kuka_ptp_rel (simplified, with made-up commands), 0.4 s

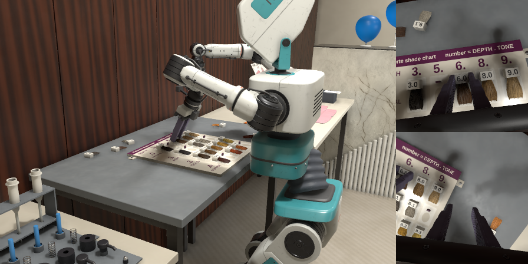R joints 118 40 -109 85 -69 92 26, 511 -242 122, 0 0 -100, 27 -96 0, 43. L joints 111 2 -113 92 -96 67 90, 515 -47 24, 44 -2 -90, -4 -100 0, 29. Torso joints 283. Base. Camera -259 1323 524, 42 -86 -29, -90 -44 1

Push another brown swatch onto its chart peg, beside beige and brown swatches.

R: PTP_REL {A1 -0.04, A2 0.00, A3 -0.02, A4 0.00, A5 -0.02, A6 -0.05, A7 -0.01}
L: PTP_REL {A1 -0.05, A2 0.02, A3 -0.03, A4 0.05, A5 -0.11, A6 -0.06, A7 0.10}
L: GRIP(43.3)
